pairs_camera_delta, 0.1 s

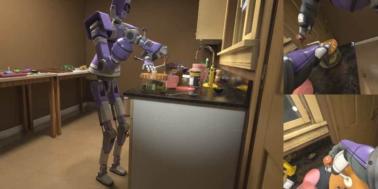R 131 -219 1086, 62 59 52, 52 19 -83, 27, tips 16 25 124, 24 67 125, 10 66 124, -10 43 56. L 34 -105 1222, -5 99 -8, -22 7 97, 30, tips 56 -104 74, 27 -143 98, 5 -154 101, -18 -145 97. Base. Camera 1099, 4 -98 -19

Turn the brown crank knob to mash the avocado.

R: position x=-16 y=+7 z=-51 rotation rx=-0.3 ry=+0.5 rz=-0.4 grip=-15 thumb thumb_x=+4 thumb_y=+41 thumb_z=-18 index index_x=-2 index_y=-20 index_z=-7 middle middle_x=-5 middle_y=-23 middle_z=-11 ring ring_x=+0 ring_y=+0 ring_z=+0 | L: position x=-2 y=+12 z=+8 rotation rx=+3.7 ry=-0.6 rz=+1.5 grip=-15 index index_x=+0 index_y=+1 index_z=+0 middle middle_x=-1 middle_y=+16 middle_z=+15 ring ring_x=+1 ring_y=+14 ring_z=+13 | base forward=+0 left=+0 turn_left=+0.0
